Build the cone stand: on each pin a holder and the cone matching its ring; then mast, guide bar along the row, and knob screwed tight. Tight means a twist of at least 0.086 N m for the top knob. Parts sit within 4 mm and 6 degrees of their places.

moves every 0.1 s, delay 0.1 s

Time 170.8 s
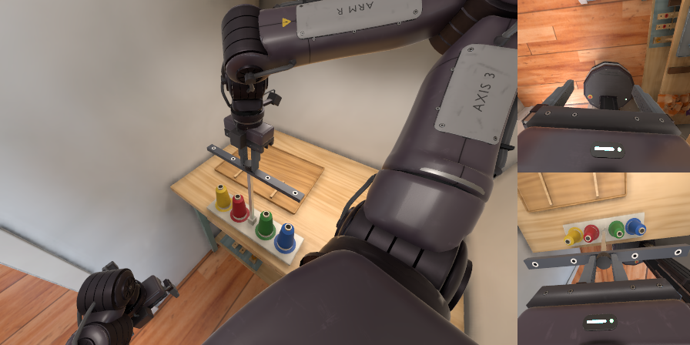C545 R495583343499600500572501430027e567500320 L432651273500600500573500568110e467624196 E457545

R500500498499551499500e496496497
R500500498499551500500
R500500498499551500500
R501500498499551500500e497497499
R500500498499551500500
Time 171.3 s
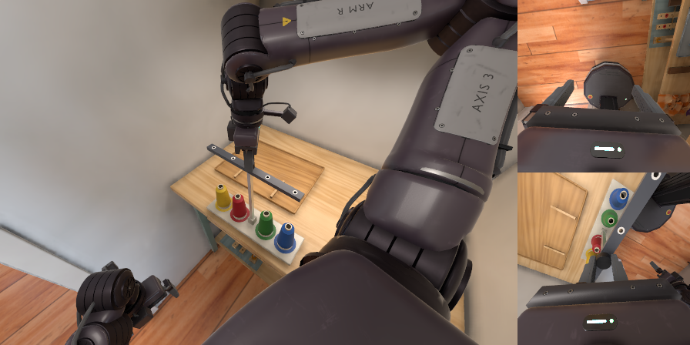C545 R495582343500600500483500402027e567500321 L432650273500600499573500568110e467624196 E457545

R500500497499551499500
R500500498499551500500
R500500499500547500510
R500500498500529500500
R500500498500511500500
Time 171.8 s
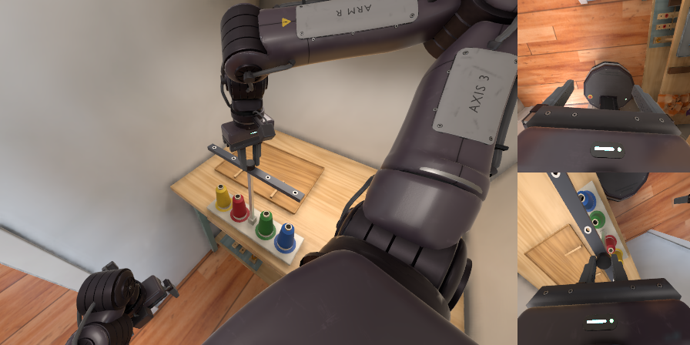C545 R495582342500600500410500457027e566501322 L432651273500600499573500568110e467624196 E457545

hold
hold
hold
hold
hold
R500498498500477500500
